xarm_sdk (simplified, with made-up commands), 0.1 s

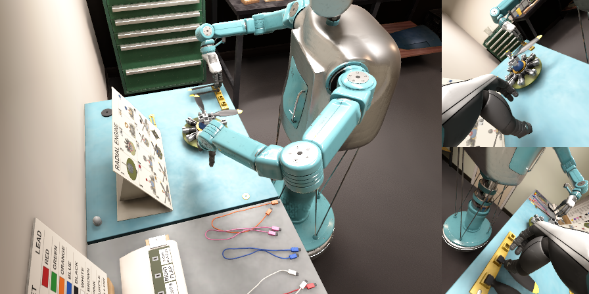R 377 -317 72, -6 -2 -100, -17 98 -1, 23, tips 15 28 124, 21 66 126, 4 66 126. L 458 160 113, 0 0 -100, -26 97 0, 63, tips 15 -8 125, 22 -86 126, 4 -85 125. Base. Camera 509 935 962, -9 -69 -72, -99 11 2
right.set_servo_cartesian([377.4, -316.6, 72.2, -179.5, -3.5, -170.0])
right.set_gripper_position(203)
right.move_thumb(14.8, 28.0, 124.3)
right.move_index(21.2, 66.1, 125.6)
right.move_middle(3.5, 65.9, 125.5)
left.set_servo_cartesian([458.2, 160.1, 113.4, -180.0, -0.2, -164.8])
left.set_gripper_position(555)
left.move_thumb(15.2, -7.8, 124.5)
left.move_index(21.6, -85.6, 125.5)
left.move_middle(3.9, -85.5, 125.1)
base.move(0.0, 0.0, 0.0)

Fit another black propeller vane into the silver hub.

right.set_servo_cartesian([377.1, -317.8, 67.6, -179.1, -3.5, -170.1])
right.set_gripper_position(207)
right.move_thumb(14.9, 27.5, 124.3)
right.move_index(21.2, 66.6, 125.4)
right.move_middle(3.6, 66.0, 125.5)
left.set_servo_cartesian([458.1, 160.2, 113.4, -180.0, -0.2, -164.8])
left.set_gripper_position(558)
left.move_thumb(15.3, -7.1, 124.5)
left.move_index(21.5, -85.8, 125.5)
left.move_middle(4.0, -85.1, 125.1)
base.move(0.2, -0.2, 0.0)
